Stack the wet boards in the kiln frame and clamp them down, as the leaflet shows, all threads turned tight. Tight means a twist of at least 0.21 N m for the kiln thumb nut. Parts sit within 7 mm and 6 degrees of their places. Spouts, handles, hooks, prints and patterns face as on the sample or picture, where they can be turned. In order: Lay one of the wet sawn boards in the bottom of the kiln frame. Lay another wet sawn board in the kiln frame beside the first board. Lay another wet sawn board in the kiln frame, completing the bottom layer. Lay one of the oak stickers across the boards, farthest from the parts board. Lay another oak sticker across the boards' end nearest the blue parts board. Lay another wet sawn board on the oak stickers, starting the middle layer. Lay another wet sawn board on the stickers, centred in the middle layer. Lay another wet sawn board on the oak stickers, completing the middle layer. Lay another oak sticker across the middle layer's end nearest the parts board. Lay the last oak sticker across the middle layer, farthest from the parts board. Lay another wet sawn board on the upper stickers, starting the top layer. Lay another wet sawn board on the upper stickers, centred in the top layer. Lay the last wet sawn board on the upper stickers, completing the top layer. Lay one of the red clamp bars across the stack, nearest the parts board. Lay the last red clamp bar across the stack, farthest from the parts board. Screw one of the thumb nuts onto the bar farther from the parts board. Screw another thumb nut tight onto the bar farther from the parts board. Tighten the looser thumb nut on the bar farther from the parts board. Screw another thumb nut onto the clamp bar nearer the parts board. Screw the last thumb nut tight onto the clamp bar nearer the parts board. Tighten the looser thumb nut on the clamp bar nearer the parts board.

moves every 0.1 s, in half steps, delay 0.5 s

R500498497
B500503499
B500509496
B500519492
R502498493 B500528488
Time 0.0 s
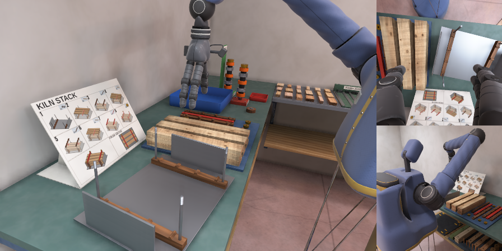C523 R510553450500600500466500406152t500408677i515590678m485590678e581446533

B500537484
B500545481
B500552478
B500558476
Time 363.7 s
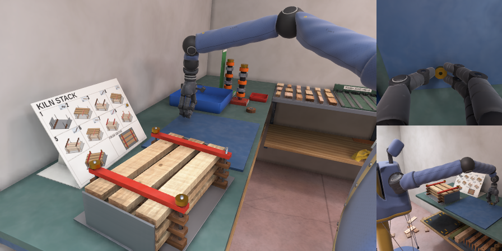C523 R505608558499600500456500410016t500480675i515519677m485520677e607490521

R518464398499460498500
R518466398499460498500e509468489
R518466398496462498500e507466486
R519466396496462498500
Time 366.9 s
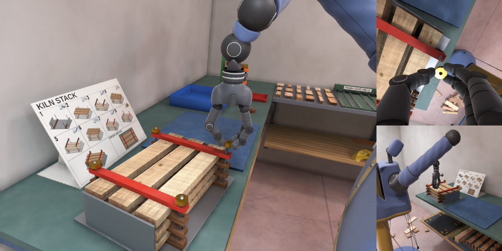C523 R532577415503600500600497494016t500481675i515518677m485520678e596446490

hold
R500498497
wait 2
R501500502
R502502509
R504504520
R504506529
R504510526
R502514517
R500516506
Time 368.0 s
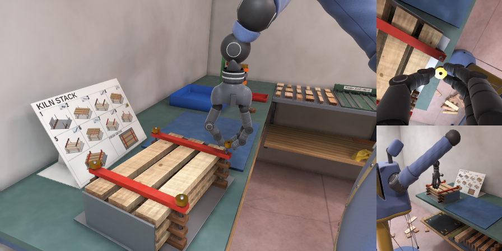C523 R532578416503600500600497493016t500481675i515518677m485520678e597447491

R500514497
R502508496
R500504497
hold
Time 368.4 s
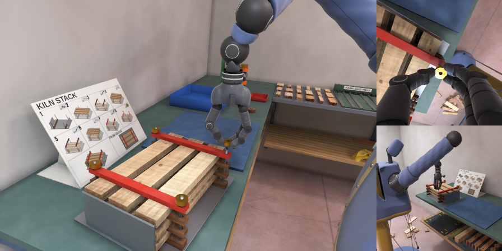C523 R533580422503600500600497493016t500481675i515518677m485520678e599449495

hold
hold
R500500497
R502502496501500502500
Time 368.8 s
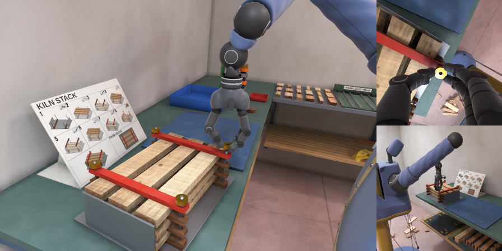C523 R533583422503600500600497493016t500481675i515518677m485520678e598451495

R502506496500500503500e503502503
R502510496501500504500e502506506
R502508496e501508507
R500504497500500503500e502508506
R502502496
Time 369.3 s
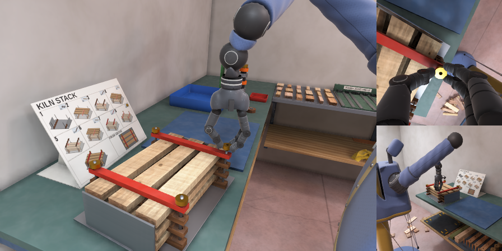C523 R533584422503600500600497493016t500481675i515518677m485520678e598451495

hold
hold
R500502497500522500500
R500500497500550500500
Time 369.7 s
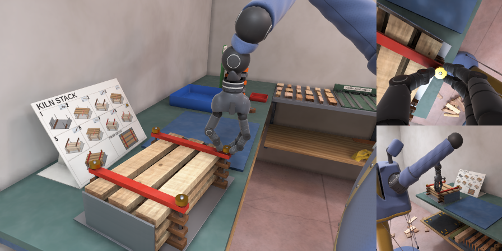C523 R533585422501600501600500493016t500480675i515518677m485519677e598451496

R500502497500574500500e499514508
R502502499500590500500
R502500499500598500500e500516513
R502502499500600500500
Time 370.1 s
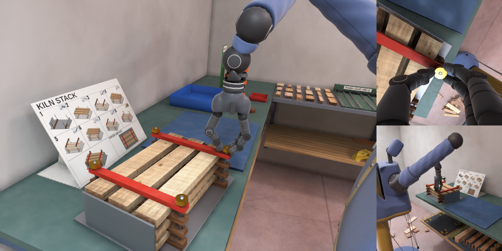C523 R533585422500600500600500492016t500480675i515518677m485519677e598452496

R502502499500600500500e501516510
R502502499502600499500
R502502499502600499500e499514508
R502502499500600500500
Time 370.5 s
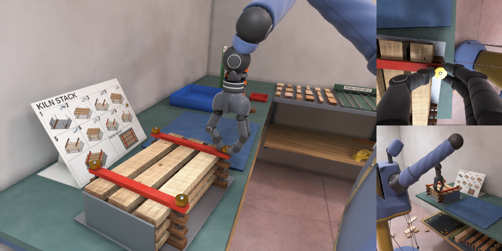C523 R533585423500600500580500440016t500480675i515518677m485519677e598454498

R503502497500598500500e502514511
R502502499500596500500
R503502497502596499500
R503502497502596499500e498512507
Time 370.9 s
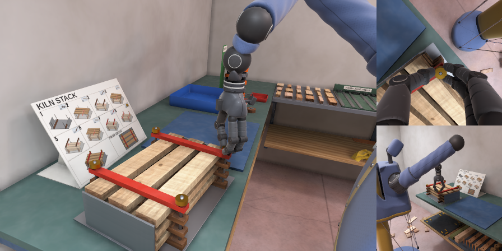C523 R534586423500600500519500402015t500480675i515518677m485519677e598456499

R502502496502596499500
R502502496502596499500e498510507
R502502496500592500500t500514494i500490496m500487495
R502502496500580500500t500505499i500496499m500495499
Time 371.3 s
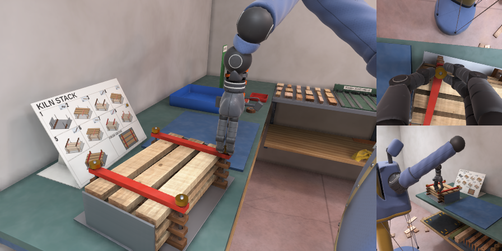C523 R534586423500600500450500413015t500480675i515518677m485519677e598459501

R502502499502560499500t500499500i500501500m500501500e498508504
R502500499502512499500t500498500i500502500m500502500
R500500500502466499500t500497500i500503500m500503500
R500498500500432500500t500497500i500504500m500504500e504498502
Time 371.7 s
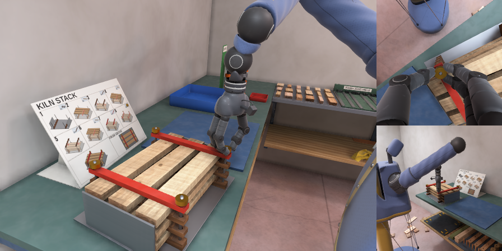C523 R535586422500600500406500466016t500480675i515518677m485519677e597460502

R500496500500414500500t500497500
R499496498500408500500t500499500e506492498
R497496497500406500500
R497494497500406500500e506492498
